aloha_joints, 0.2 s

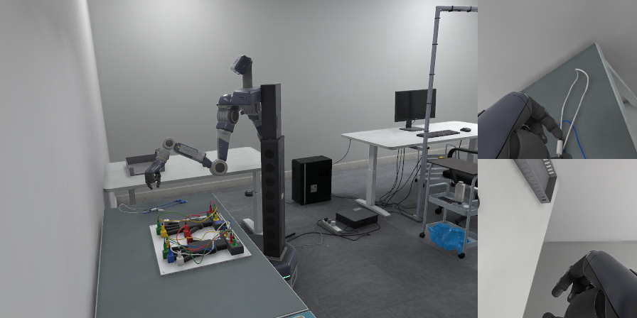R joints 94 42 -37 136 50 -105 -42, 322 -446 1075, 20 -61 -77, 95 31 0, 12, tips 15 28 124, 15 65 126, 6 44 74, -10 40 67, -21 39 60. L joints 73 26 -38 97 -6 -87 22, 380 552 869, -13 7 -99, -51 -86 0, 11, tips 15 -28 124, 15 -65 125, 6 -44 74, -10 -40 66, -22 -39 59. Torso joints 580. Base. Camera -679 2016 1451, 35 -90 -25, -93 -35 -4
[1.267, 0.461, -0.671, 1.686, -0.099, -1.516, 0.390, 0.12, 0.015, -0.028, 0.124, 0.015, -0.065, 0.125, 0.006, -0.044, 0.074, -0.010, -0.040, 0.066, -0.022, -0.039, 0.059, 1.637, 0.738, -0.642, 2.375, 0.868, -1.830, -0.735, 0.12, 0.015, 0.028, 0.124, 0.015, 0.065, 0.126, 0.006, 0.044, 0.074, -0.010, 0.040, 0.067, -0.021, 0.039, 0.060, 0.580, 0.000, 0.000, 0.000]

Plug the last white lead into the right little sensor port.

[1.201, 0.516, -0.700, 1.600, -0.234, -1.595, 0.479, 0.12, 0.015, -0.028, 0.125, 0.015, -0.065, 0.125, 0.006, -0.044, 0.074, -0.010, -0.040, 0.066, -0.022, -0.039, 0.059, 1.637, 0.739, -0.642, 2.375, 0.868, -1.830, -0.734, 0.12, 0.015, 0.028, 0.124, 0.014, 0.065, 0.125, 0.006, 0.044, 0.074, -0.010, 0.040, 0.066, -0.021, 0.039, 0.060, 0.580, 0.000, 0.000, 0.000]
